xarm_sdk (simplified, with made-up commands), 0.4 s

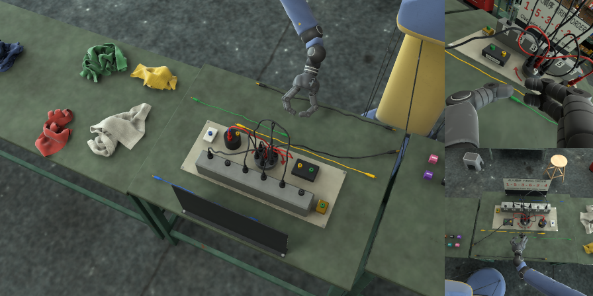R 554 -408 994, 83 9 -55, 33 -87 36, 18, tips 0 -21 159, 15 19 160, -15 19 160. Base. Camera 1504 -38 2623, -36 -31 -88, -50 86 -9
arm.set_servo_cartesian([553.8, -407.9, 994.3, 146.5, -49.2, 47.1])
arm.set_gripper_position(99)
arm.move_thumb(0.0, -20.9, 158.9)
arm.move_index(15.2, 19.1, 160.4)
arm.move_middle(-15.2, 19.4, 160.3)
base.move(0.0, 0.0, 0.0)

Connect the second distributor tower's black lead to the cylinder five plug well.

arm.set_servo_cartesian([522.8, -365.2, 988.7, 140.8, -22.1, 72.6])
arm.move_thumb(0.0, -21.0, 159.3)
arm.move_index(15.2, 19.6, 160.4)
arm.move_middle(-15.2, 19.2, 159.7)
